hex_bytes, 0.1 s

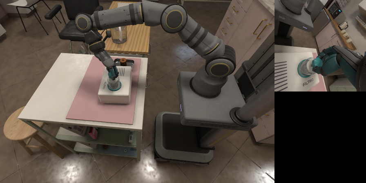R -118 445 427, 0 100 0, 59 0 -80, 25, tips 14 21 104, 21 59 105, 4 59 105. Base. Camera 619, -1 80 60, 100 1 0

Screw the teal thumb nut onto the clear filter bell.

80180180880080073EDF6800800800800800800800800800800800800
